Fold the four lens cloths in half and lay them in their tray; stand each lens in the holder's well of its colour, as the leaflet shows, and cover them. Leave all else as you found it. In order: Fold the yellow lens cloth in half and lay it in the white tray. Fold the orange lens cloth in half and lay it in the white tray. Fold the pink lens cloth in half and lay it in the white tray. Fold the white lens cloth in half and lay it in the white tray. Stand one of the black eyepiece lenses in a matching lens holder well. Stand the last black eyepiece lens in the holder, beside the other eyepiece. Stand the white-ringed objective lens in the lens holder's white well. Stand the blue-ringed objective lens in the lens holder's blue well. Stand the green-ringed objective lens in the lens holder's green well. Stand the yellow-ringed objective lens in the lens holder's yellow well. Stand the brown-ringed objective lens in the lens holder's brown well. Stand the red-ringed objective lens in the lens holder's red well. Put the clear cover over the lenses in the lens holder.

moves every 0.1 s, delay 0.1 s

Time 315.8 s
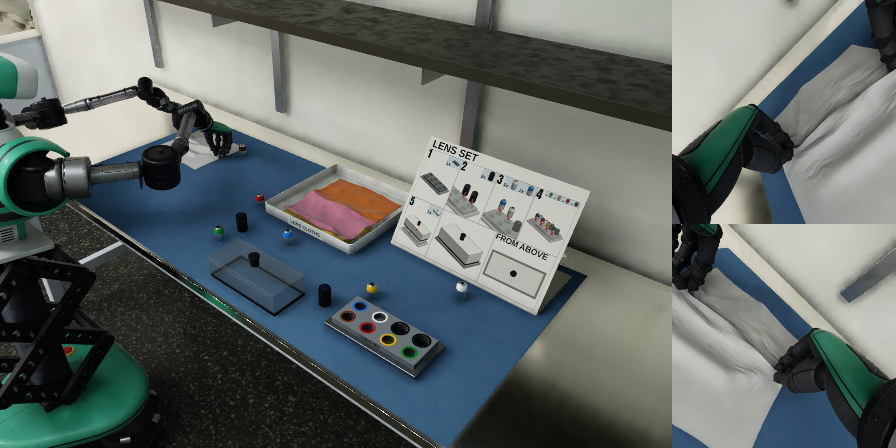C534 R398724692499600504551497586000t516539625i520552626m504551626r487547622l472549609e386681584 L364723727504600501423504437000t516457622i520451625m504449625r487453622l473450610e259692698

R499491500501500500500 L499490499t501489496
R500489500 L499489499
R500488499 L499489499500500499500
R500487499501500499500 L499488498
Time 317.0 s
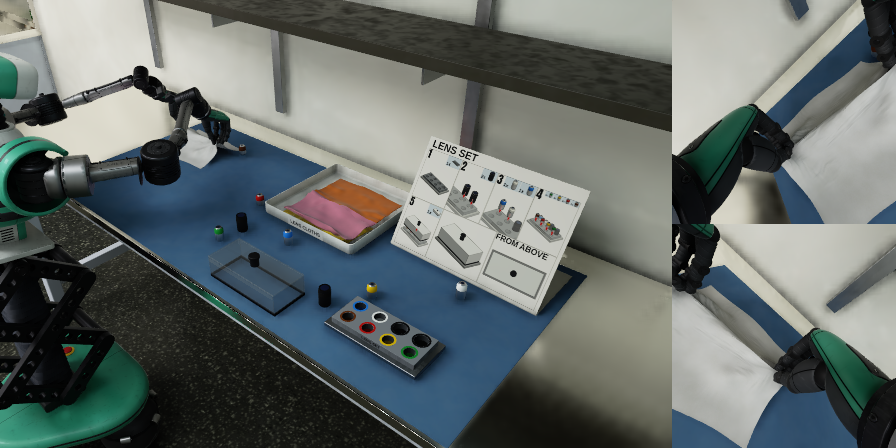C534 R398713693500600505551495586000t516539625i520552626m504551626r487547622l472549609e386677584 L363712725505600502423505437000t515457622i521449625m504449624r487453622l473450610e259688699

hold
R499499499
L499499500500500499500
R500496499501500500500 L499496499
R500492500 L499493499
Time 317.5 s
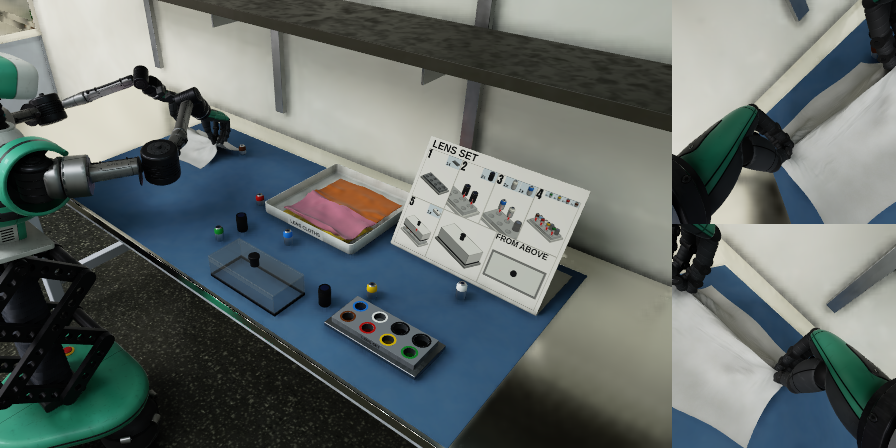C534 R397713692500600506551495586000t516539625i520552626m504551626r487547622l472549609e386677584 L363712725506600502423506437000t515457622i521449625m504449624r487453622l473450610e259689699

R500487500501500499500 L499488499
R500485500 L499485499500500499500
R500482500501500499500 L499482498501500499500
R499479500502500499500 L498480498501500498500e498490502
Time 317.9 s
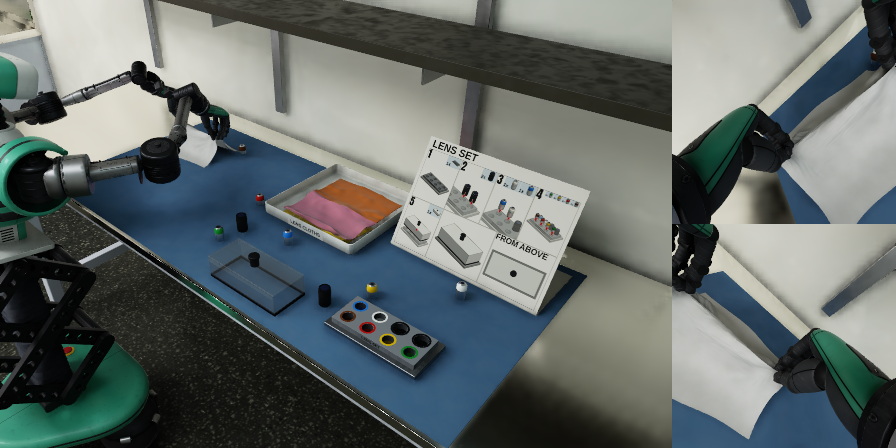C534 R398706693501600507551493586000t516539625i520552626m504551626r487547622l472549609e386675584 L363706725507600503423507437000t515457622i521449625m504449624r487453622l473450610e259687699

R499478499502500499500 L499477499501500498500
R500477499502500499500 L499476499501500498500
R500476500502500499500 L499477498502500498500
R500475500502500499500 L499476499502500498500
